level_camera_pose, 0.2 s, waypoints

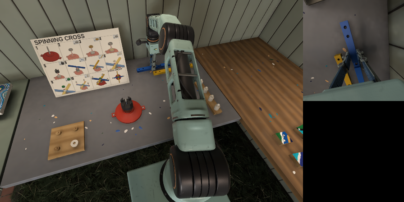R 7 625 745, -1 100 -1, -29 1 96, 23. Base. Camera 647, 0 81 59, 100 0 0
R502656436499600499471501596023 B500500500

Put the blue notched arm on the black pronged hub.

R502652436499600499471501596013
